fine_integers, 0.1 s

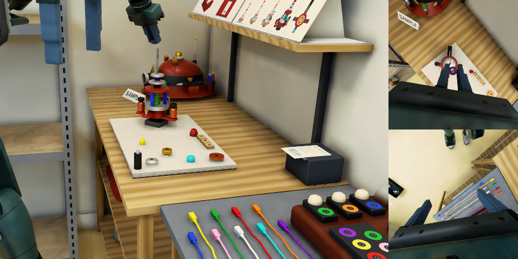R 381 -169 1176, 0 0 -100, 0 100 0, 110. L 243 688 1081, 19 46 -87, 92 -39 0, 19. Base. Camera 659 -739 1273, -18 93 -32, 98 20 4
38080,-16885,117614,-5,-31416,-5,11000,24275,68778,108106,-23240,-15385,-6214,1892,0,0,0

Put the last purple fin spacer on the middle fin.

38102,-16876,117614,-6,-31414,-4,11000,24186,69618,108004,-22891,-15687,-6122,1127,-7,6,2
